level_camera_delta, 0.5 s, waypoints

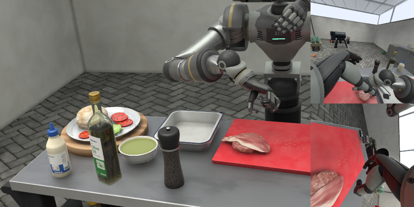R 278 584 1190, -5 86 -52, 98 -5 -17, 22, tips 13 15 91, 14 63 92, 5 36 62, -9 34 55, -18 32 50. L 341 334 1292, -78 62 0, 15 19 97, 81, tips 13 10 103, 18 -89 104, 3 -89 105, -11 -90 102, -24 -88 86. Camera 709, -5 39 92, 99 12 0

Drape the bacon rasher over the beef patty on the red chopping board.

R499454562496500499499t500500500i500500500m500500500r500500499l501500500 L500500500
